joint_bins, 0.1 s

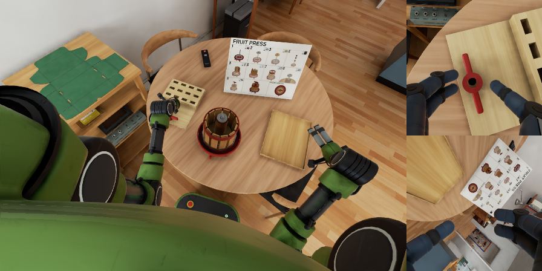R joints 23 -12 137 -3 -91 -65, 490 -315 1007, 83 25 -51, 21 70 68, 52, tips 0 -35 132, 12 34 133, -12 34 133. L joints 13 -3 100 12 -52 127, 540 353 801, 19 37 -91, 89 -45 0, 46, tips 0 32 146, 12 -31 147, -12 -31 147. Torso joints 635. Base. Camera 91 18 1619, 41 12 -90, 29 -96 0

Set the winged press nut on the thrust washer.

132 135 125 124 127 103 105 128 128 128 128 128 128 128 128 128 128 128 128 128 128 128 92 128 128 128 128 128 128 128 128 128 128 128 128 128
